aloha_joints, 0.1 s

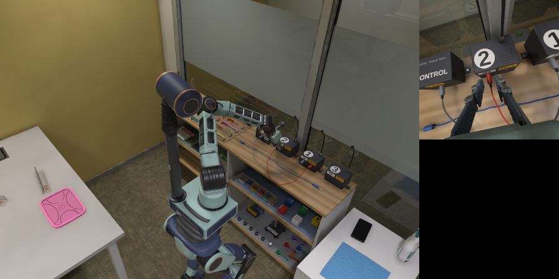R joints -57 59 -70 108 -90 -43 -54, 637 63 68, 50 -1 -87, -2 -100 0, 31. Torso joints 258. Base. Camera -691 -746 1351, 53 56 -63, 72 -69 -1
[-0.991, 1.026, -1.222, 1.882, -1.567, -0.750, -0.948, 0.22, 0.258, 0.000, 0.000, 0.000]

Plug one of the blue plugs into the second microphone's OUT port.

[-1.031, 0.970, -1.245, 1.930, -1.583, -0.765, -1.021, 0.22, 0.258, 0.000, 0.000, 0.000]
